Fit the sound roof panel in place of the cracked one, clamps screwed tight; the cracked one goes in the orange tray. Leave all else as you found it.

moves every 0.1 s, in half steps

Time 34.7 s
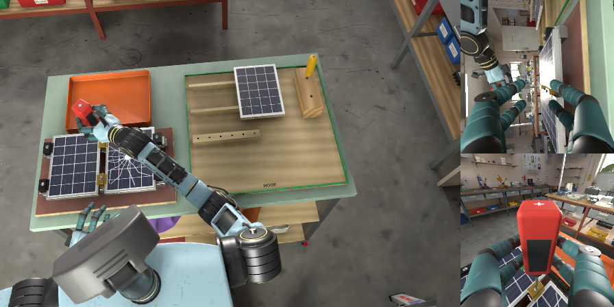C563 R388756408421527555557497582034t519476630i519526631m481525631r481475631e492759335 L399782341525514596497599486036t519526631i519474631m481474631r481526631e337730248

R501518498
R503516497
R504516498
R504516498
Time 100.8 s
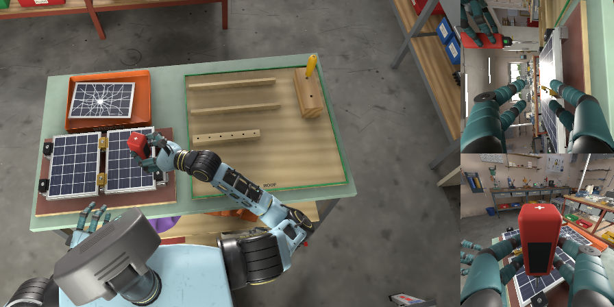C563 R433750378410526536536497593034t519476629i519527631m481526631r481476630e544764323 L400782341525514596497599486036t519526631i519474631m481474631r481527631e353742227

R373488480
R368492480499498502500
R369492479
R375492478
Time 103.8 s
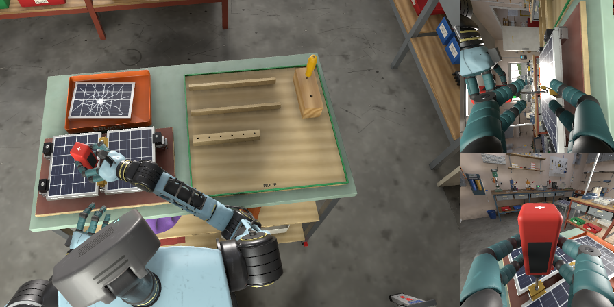C563 R393755373409524535535497594034t519476629i519527631m481526631r481476630e507770325 L399782340525514596497599487036t519526631i519474631m481474631r481527631e353742227

hold
hold
hold
hold
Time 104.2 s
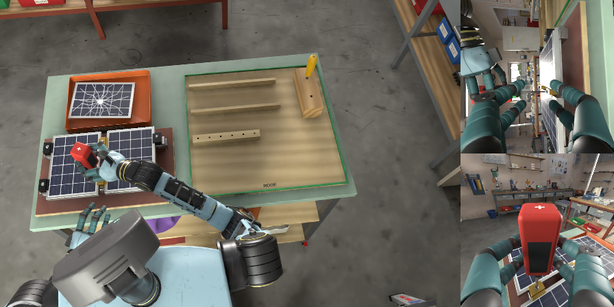C563 R393756373409524535535497594034t519476629i519527631m481526631r481476630e508770325 L399782340525514596497599487036t519526631i519474631m481474631r481527631e353742227

hold
hold
hold
hold
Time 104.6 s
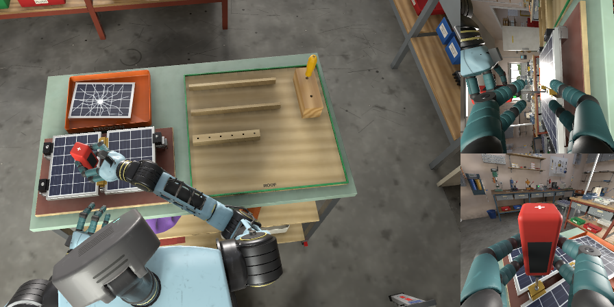C563 R393756373409524535535497594034t519476629i519527631m481526631r481476630e508770325 L399782340525514596497599487036t519526631i519474631m481474631r481527631e353742227

hold
hold
hold
hold
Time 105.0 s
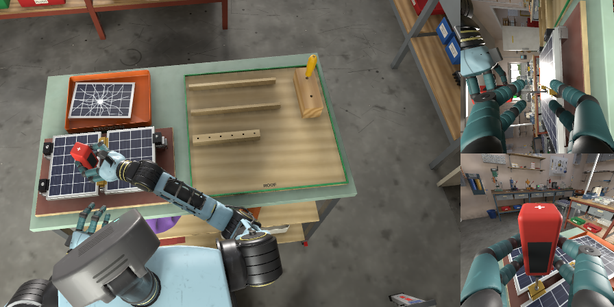C563 R392756373409524535535497594034t519476629i519527631m481526631r481476630e508770325 L399782340525514596497599487036t519526631i519474631m481474631r481527631e353742227

hold
hold
hold
hold
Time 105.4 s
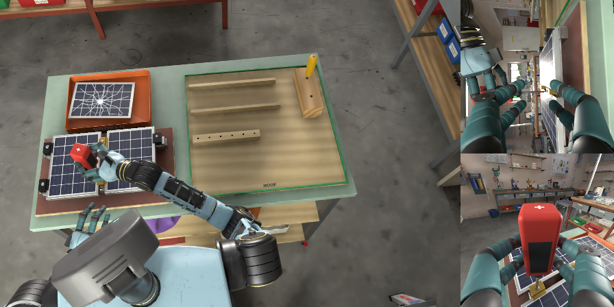C563 R392756372409525533534497594034t519476629i519527631m481526631r481476630e508770326 L399782340525514596497599487036t519526631i519474631m481474631r481527631e353742227

hold
R503504503497500497500
R502492504497496497500
R502474507498494499500
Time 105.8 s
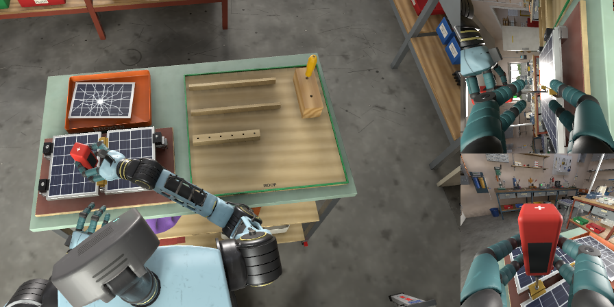C563 R392756373409526531531497595034t519476629i519527631m481526631r481476630e508769327 L399782341525514596497599487036t519526631i519474631m481474631r481527631e353742227

R501458514
R499450541499508502500
R495464571500520500500
R489478600500530500500e448476519
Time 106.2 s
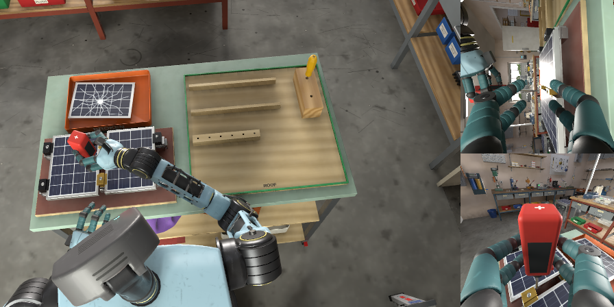C563 R391750381410526535536498593034t519476629i519527631m481526631r481476630e505766331 L399782341525514596497599486036t519526631i519474631m481474631r481527631e353742227

R483486616500536500500e441472518
R485490621500536500500e437470515
R487492612500534500500e437468513
R491498589500528500500
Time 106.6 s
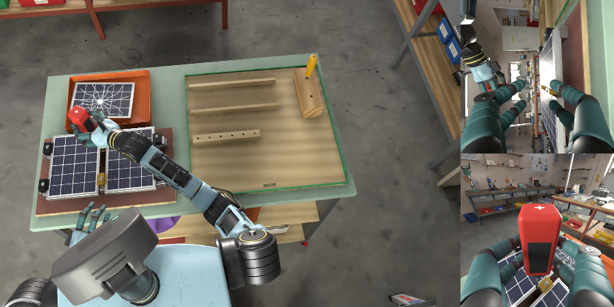C563 R388749401419527552553498585034t519476629i519527631m481526631r481476630e495761334 L399782341525514596497599486036t519526631i519474631m481474631r481527631e353742227

R494504563502522501500
R499514536
R503520515
R503518503
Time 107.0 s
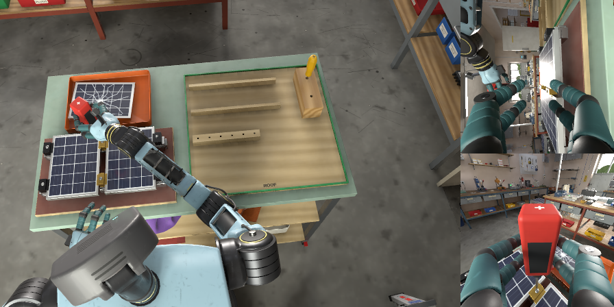C563 R388751408422526557559498581034t519476629i519527631m481526631r481476630e491759334 L399782341525514596497599486036t519526631i519474631m481474631r481527631e353742227

R503510500500502500500
hold
hold
hold
